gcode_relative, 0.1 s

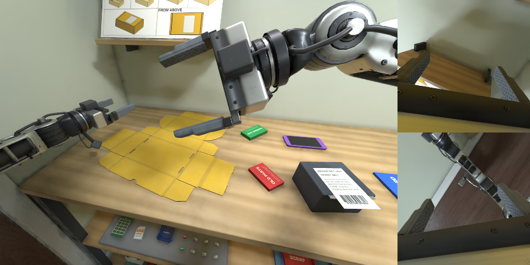R 364 36 1108, 6 93 -35, -67 -22 -71, 110. L 647 278 965, 87 -50 0, 50 87 -6, 110. Base. Head 0 34. Camera 129 0 1197, 83 0 -56, 0 -100 0

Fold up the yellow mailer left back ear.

T2 G91 G1 X4.8 Y-11.4 Z-6.8 A11.3 B-4.1 C-4.8 S110.0
